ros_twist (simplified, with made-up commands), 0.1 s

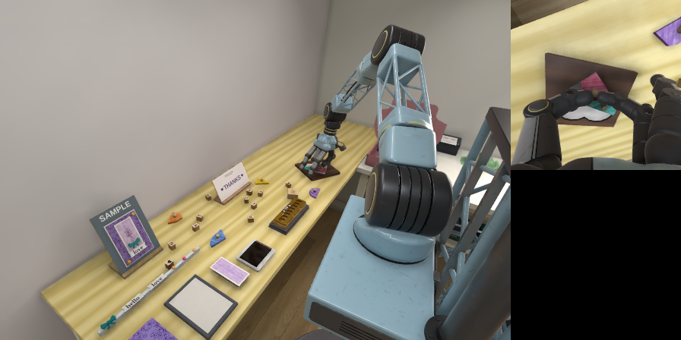R 392 -674 39, 6 11 -99, 45 88 13, 6, tips 0 -17 158, 30 101 173, 0 12 160, -30 100 173. Camera 113 572 765, 39 -76 -52, -88 -47 3

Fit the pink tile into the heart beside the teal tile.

twist: {linear: {x: 0.000, y: 0.001, z: -0.020}, angular: {x: 0.00, y: 0.00, z: 0.00}}
gripper: {position: 0.000}
thumb: {thumb_x: 0.000, thumb_y: 0.000, thumb_z: 0.000}
index: {index_x: 0.000, index_y: 0.000, index_z: 0.000}
middle: {middle_x: 0.000, middle_y: 0.000, middle_z: 0.000}
ring: {ring_x: 0.000, ring_y: 0.000, ring_z: 0.000}
